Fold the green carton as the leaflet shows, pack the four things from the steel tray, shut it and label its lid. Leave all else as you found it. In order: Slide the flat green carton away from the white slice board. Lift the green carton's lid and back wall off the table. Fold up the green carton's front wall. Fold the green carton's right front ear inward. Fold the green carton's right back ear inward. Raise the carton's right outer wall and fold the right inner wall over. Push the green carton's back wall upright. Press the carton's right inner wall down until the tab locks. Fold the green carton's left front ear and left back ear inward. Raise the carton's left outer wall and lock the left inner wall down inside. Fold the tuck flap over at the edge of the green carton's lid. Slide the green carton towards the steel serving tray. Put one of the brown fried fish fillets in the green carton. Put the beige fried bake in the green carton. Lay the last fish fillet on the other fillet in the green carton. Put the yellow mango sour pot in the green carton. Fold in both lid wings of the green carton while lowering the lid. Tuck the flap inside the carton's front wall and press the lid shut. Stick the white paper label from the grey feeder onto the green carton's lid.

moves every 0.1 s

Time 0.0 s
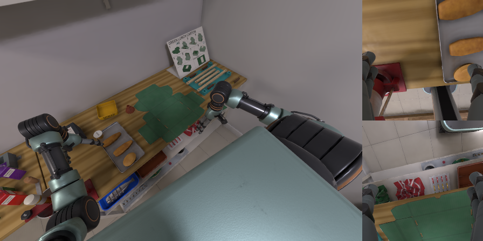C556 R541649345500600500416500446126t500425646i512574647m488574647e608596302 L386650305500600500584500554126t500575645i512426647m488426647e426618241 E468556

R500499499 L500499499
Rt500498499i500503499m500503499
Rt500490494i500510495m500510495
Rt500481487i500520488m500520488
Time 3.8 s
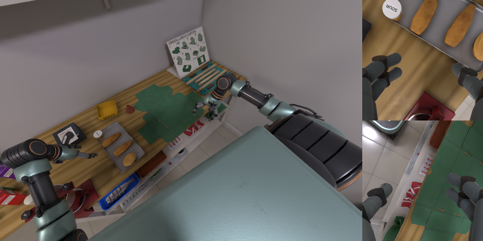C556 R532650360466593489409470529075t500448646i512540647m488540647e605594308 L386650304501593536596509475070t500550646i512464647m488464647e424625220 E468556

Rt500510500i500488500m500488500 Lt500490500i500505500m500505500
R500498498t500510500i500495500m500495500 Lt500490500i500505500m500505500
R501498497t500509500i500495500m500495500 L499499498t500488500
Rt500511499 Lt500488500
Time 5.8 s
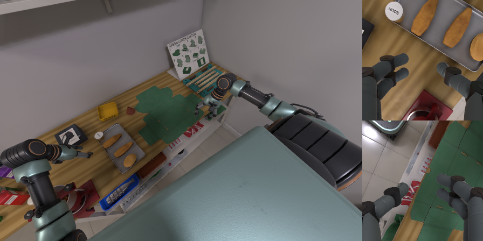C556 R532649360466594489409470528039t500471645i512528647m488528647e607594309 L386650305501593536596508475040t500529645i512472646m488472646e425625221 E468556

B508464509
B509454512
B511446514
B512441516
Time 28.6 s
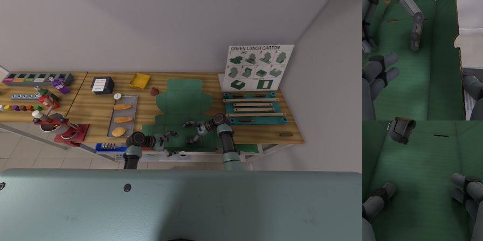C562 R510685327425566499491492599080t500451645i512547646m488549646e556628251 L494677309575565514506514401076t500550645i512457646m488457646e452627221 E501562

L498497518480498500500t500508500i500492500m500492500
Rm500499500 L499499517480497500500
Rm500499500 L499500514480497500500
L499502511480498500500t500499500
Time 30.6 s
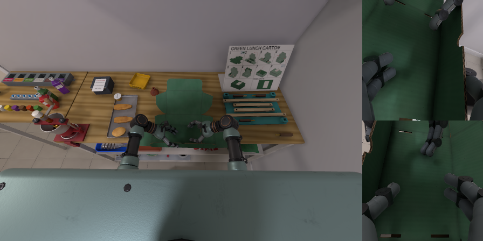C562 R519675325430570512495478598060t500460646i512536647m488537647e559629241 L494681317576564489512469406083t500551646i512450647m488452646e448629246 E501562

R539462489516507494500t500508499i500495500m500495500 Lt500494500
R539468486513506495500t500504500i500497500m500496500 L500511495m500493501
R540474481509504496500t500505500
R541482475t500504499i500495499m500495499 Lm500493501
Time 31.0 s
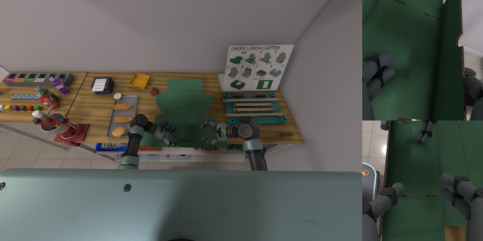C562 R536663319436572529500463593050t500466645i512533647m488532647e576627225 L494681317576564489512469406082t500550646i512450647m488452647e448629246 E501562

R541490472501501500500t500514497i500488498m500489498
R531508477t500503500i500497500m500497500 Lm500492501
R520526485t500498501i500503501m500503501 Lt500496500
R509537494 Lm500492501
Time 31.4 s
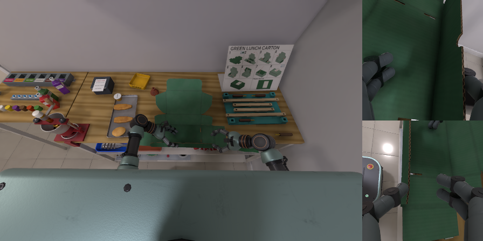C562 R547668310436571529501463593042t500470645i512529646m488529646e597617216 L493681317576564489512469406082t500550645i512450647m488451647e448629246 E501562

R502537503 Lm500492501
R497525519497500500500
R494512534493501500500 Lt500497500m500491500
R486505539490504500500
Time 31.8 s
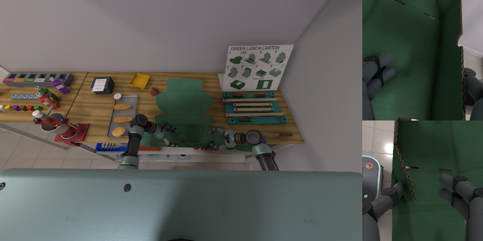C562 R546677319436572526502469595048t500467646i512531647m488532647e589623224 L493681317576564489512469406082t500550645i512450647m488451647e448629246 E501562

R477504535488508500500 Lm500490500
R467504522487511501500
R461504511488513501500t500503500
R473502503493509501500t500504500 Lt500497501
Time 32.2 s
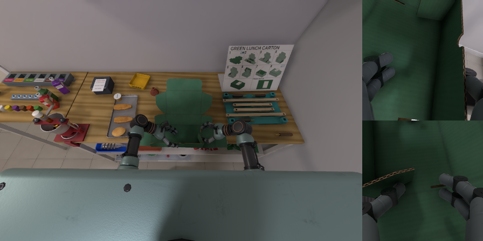C562 R533679326438576522517485598048t500467646i512531647m488532647e572629234 L493681317576564489512469406083t500551645i512450647m488451647e448629246 E501562

R492500501498503500500
R521499501504496499500 Lm500489500
R542498503508491499500
R553498502510490499500t500499500 Lm500488500
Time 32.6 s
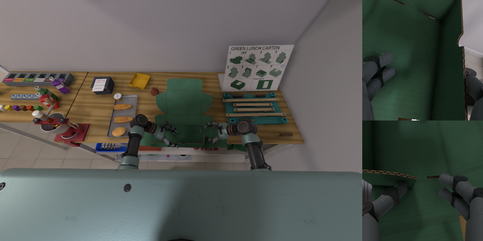C562 R544678327438575523509479597046t500469646i512531647m488532647e578628234 L494681317576564489512469406084t500551646i512450647m488451647e448629246 E501562

R551497504509492499500 Lt500496500
R535499511500499500500
R519502521491507501500t500499500 Lm500488500
R510504526487511501500 Lm500488500
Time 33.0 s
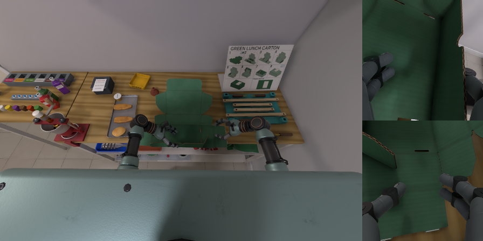C562 R557678332438575522512481598047t500468646i512531647m488532647e592624240 L493681317576564489512469406083t500551646i512450647m488451646e448629246 E501562

R507505527486512500500
R506505530487511500500
R504506534488510500500 Lm500487500
R494507533492506500500
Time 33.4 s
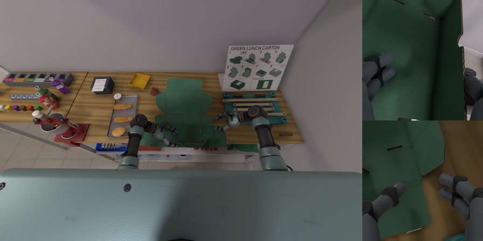C562 R559681345440578517526499597047t500467646i512531647m488532647e588624255 L493681317576564489512469406083t500551646i512450647m488451647e448629246 E501562

R481507528
R470505516 Lm500486500
R467501502
R476493487
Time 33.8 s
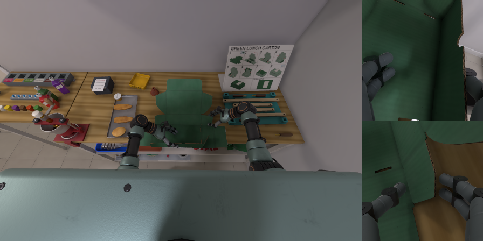C562 R547682349440579516527500596047t500467646i512531647m488532647e578625262 L494681317576564489512469406083t500551646i512450647m488452647e448629245 E501562

R489486477 Lm500485499
R493483474501499500500
R490485475500497501500 Lm500484499
R482488479500495502500
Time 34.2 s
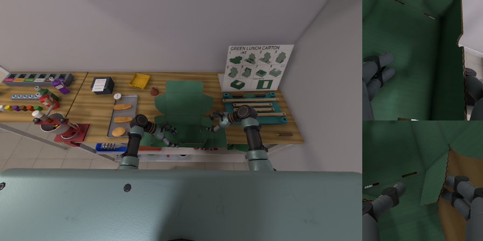C562 R543676339440578515525500597048t500467646i512533647m488532647e577627252 L493681317576564489512469406083t500551646i512450647m488451646e448629246 E501562

R475491484500494503500i500498499
R470496491501493503500 Lt500497500
R470499497501493503500i500497499
R479500500500495502500 Lm500484499
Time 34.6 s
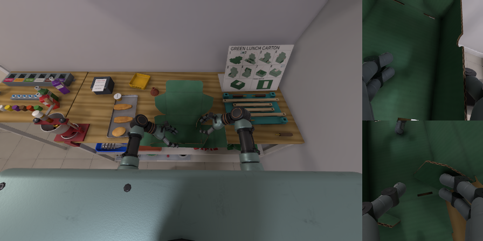C562 R532674335436576511516499599047t500467646i512531646m488532647e570629249 L493681317576564489512469406083t500551645i512450647m488451646e448629246 E501562

R495500501
R520500501499502499500
R540500501499505498500
R549500501500507497500i500500501 Lm500483499
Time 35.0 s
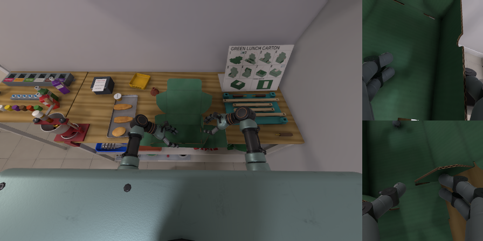C562 R542674335438577512519500598047t500467646i512531646m488532647e576628249 L494681317576564489512469406083t500551645i512450647m488451646e448629246 E501562

R550501500501508497500i500501501
R542502490505508496500
R533502477509508495500
R522502467513507494500
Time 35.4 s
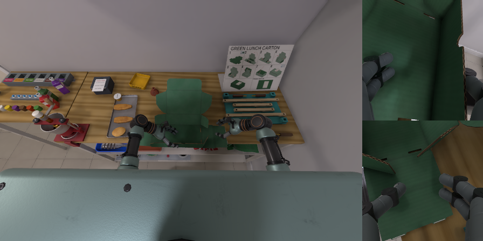C562 R559674329445579526530490595047t500467646i512531647m488532647e592623238 L493681317576564489512469406083t500551645i512450647m488451646e448629245 E501562

R516502463515506494500
R513502463516505495500 Lm500482499
R513502463516505495500
R513502464515506494500
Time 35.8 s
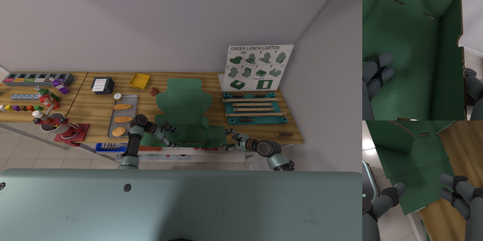C562 R565675314454574548536466587047t500467646i512531647m488532647e605611214 L493681317576564489512469406084t500551645i512450647m488450647e448629246 E501562

R511504466515506494500
R508512474515505495500
R506521483515505495500 Lt500498500
R503525494513505495500
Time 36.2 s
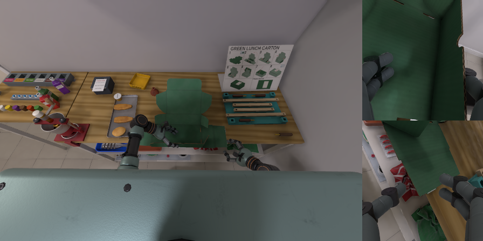C562 R569681304463565567539446574047t500467646i512531647m488532647e603603199 L493681317576564489512470406084t500551645i512450647m488450647e448629246 E501562

R500525500511504495500
R499525503509504496500
R500519503506503497500
hold
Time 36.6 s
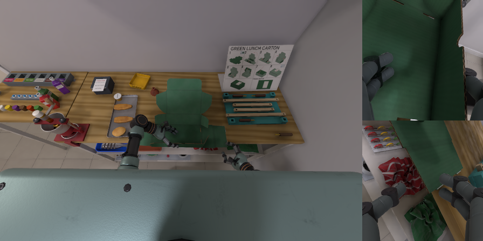C562 R569689304470558575540436566047t500467646i512531647m488532647e591609196 L494681317576564489512470406084t500551645i512450647m488450647e448629246 E501562

hold
hold
hold
hold
R499501503
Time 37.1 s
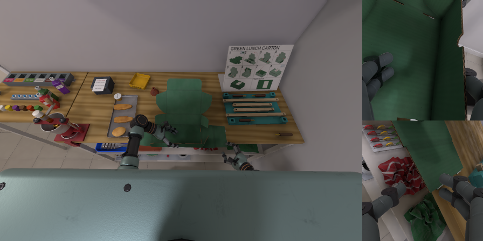C562 R569689304470559575539436566047t500467646i512531647m488532647e590609196 L493681317576564489512470406084t500551645i512450647m488450647e448629246 E501562

R499501504
Lt500498501
hold
R500501502
hold
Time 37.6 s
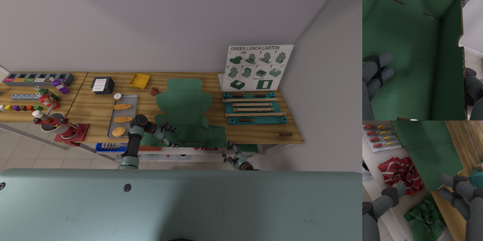C562 R569689305470559575539436566047t500467646i512531647m488532647e590610196 L493681317576564489512470406084t500551646i512450647m488450647e448629246 E501562

R500500504 Lt500497500
R500500513
R500500522
R501501526
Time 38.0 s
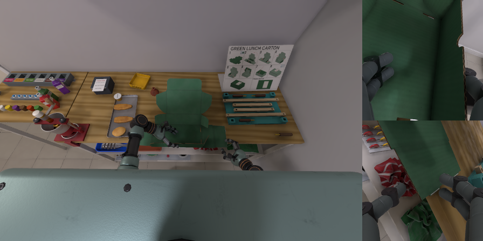C562 R569689311470558575539436566047t500467646i512531647m488532647e590612199 L493681317576564489512470406084t500551646i512450647m488450647e448629246 E501562

R502498525499500501500 Lm500484498
R502487515496503506500
R503477507493507511500
R502474502491509514500
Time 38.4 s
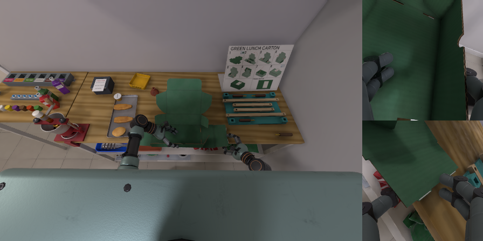C562 R570683316468560573550445567048t500466646i512531647m488532647e594613203 L493681317576564489512470405085t500552646i512450647m488450646e448629246 E501562

R499477503491509514500 Lt500497500
R497479503491509514500
R495481503491509513500t500502500 Lt500495500
R492481503491508513500 Lm500487500
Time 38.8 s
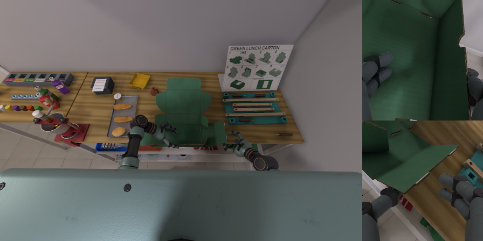C562 R568675316466563569567465565049t500466646i512531647m488532647e600609203 L494681317576564490512471405088t500554645i512450647m488446645e448629245 E501562

R488479503490508514500 Lt500493500
R483478504490507514500t500502499 Lm500490500
R479477506489507514500 Lt500495500i500503500m500501501
R476477508489507514500 Lt500493501i500505500m500507501
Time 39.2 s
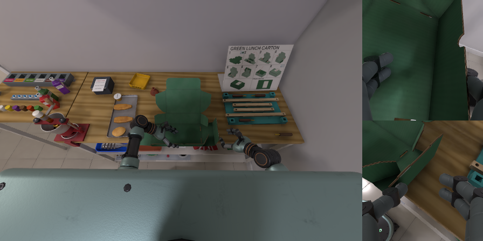C562 R561665317460566564578488561045t500470645i512531647m488532647e603608205 L493681317576564490512471405086t500552645i512451646m488446646e448629245 E501562

R474479508489507513500 Lt500490500i500508500m500510501
R470484511490506511500 Li500506500
R465488513491506510500t500498501 Lt500493500
R464492514492505509500 Lt500496500i500501500m500505501
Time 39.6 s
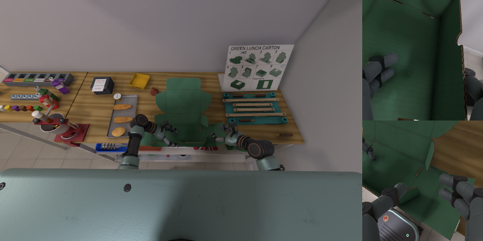C562 R549659321455567559584509554047t500468645i512531647m488532647e591616208 L494681317576564490512470405078t500549645i512458646m488450645e448629246 E501562

R466494514493504507500 Lt500497500i500499500m500504501
R479497509496502504500 Lt500498500i500498500m500503501
Lt500499500i500497500m500502501
hold
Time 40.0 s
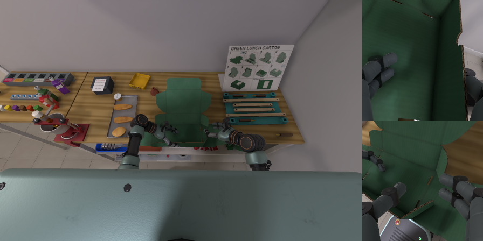C562 R542658324453568557585516551047t500467646i512531647m488532647e576623212 L494681317576564489512470405080t500550645i512456647m488450645e449629246 E501562

Lt500499500i500498500
hold
hold
R498500499 Li500499500m500501501
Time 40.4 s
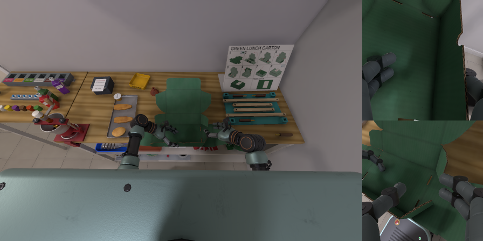C562 R542658324453568557584516551047t500467646i512531647m488532647e576623212 L494681317576564489512470405081t500551645i512455647m488450645e448629246 E501562

hold
R499499499
Lt500499500
Li500499500m500501502
hold
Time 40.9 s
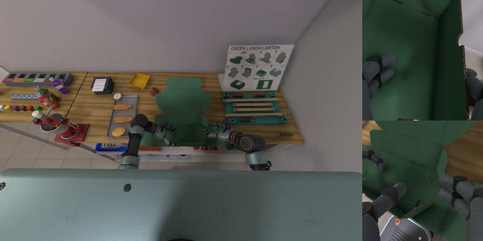C562 R541658323453568557584516551047t500467646i512531647m488532647e576623211 L494681318576564489512470405082t500551645i512454647m488450645e448629246 E501562

R507499496502498497500 L498511493497500501500
R519498490506495492500 L498512492499500501500
R527498486509493489500 L498513491501500501500
R529500484511492488500 L498513491503500501500t500498501
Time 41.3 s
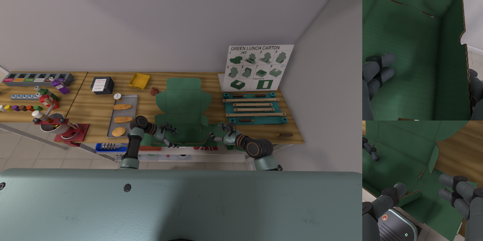C562 R550658319456567560581502558047t500467646i512531647m488532647e588618208 L494681317576564494512476404083t500552645i512454647m488450646e448629244 E501562

R527504484511492488500 L498514491503500501500
R525508484510492487500 L498514492503500501500
R525511485510493487500 L498514492503500501500
R525511485510493488500 L498514493503500501500
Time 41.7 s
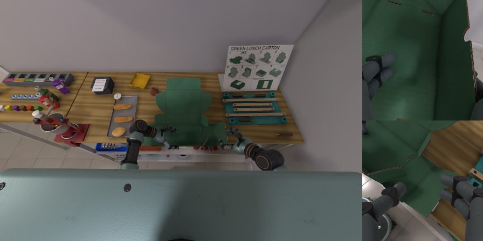C562 R561661313461565565572478565047t500467646i512532647m488532647e606604202 L494682316576565500513485402085t500553645i512454647m488448646e449629239 E501562

R525515485510493488500 L498514494503501501500
R524519486510493488500 L498515495504501500500
R519527491507494491500 L498515496504500499500
R509533498503497495500 L498515497502500499500
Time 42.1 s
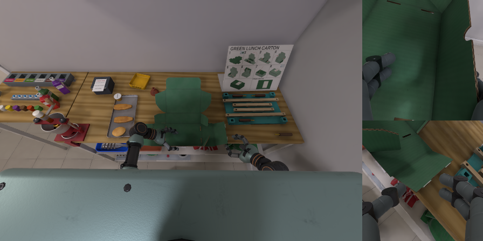C562 R571670308464562569562460568047t500467646i512531647m488532647e612596201 L493683316575566504513491401087t500554645i512454647m488446646e449629237 E501562

R502537504
R498532513
R498525522
R499514529
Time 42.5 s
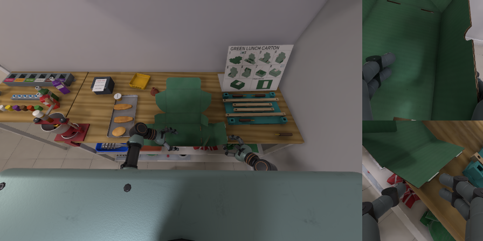C562 R571682313464562570562459568047t500467646i512531647m488532647e600608202 L494683316575566504513491401088t500555645i512454647m488446646e449629236 E501562

R499505530500500500500 L498514499
R499500521
R499500510
hold
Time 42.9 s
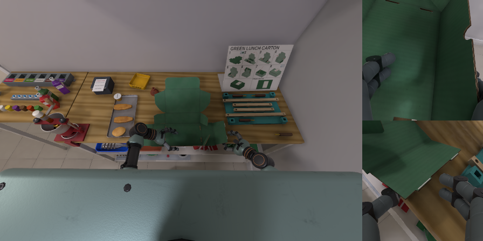C562 R571683320464562570562459567048t500467646i512531647m488532647e597613208 L493683315574567504514491401088t500555645i512454647m488445646e449629236 E501562

hold
hold
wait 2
R499501505
hold
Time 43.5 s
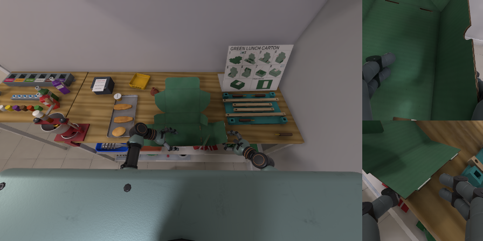C562 R571683320464562570562459567048t500467646i512531647m488532647e597613208 L493683316574567505514491401088t500555645i512454647m488445646e449629236 E501562

hold
Rt500500499
hold
R498500503500499499500
R496496503504496495500
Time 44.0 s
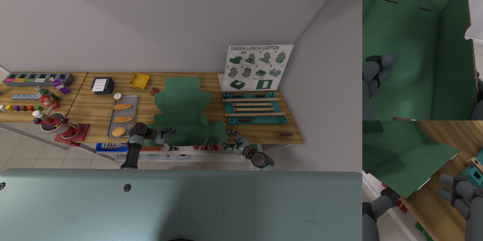C562 R570683321464562570560458568048t500467645i512531647m488532647e597613208 L493683315574567505514491401089t500555645i512454647m488445646e449629236 E501562

R494492503508493492500
R491486503509492493500
R489482503507493497500
R489481504501496505500t500501501
